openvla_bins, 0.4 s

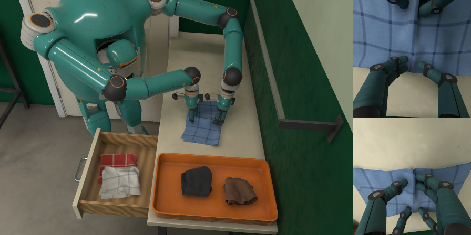R 71 -4 1336, 6 66 75, 12 -75 65, 16, tips 0 -18 145, 12 15 147, -12 16 147. L 178 8 1331, -16 70 70, 12 -68 72, 19, tips 0 20 145, 12 -16 147, -12 -16 147. Base. Camera 1760, 4 -69 -72

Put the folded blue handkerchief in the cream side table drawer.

128 128 128 128 128 128 2 128 133 128 128 123 128 128 123 128 128 128 128 128 128 128 10 128 125 128 128 133 128 128 132 128 128 128 128
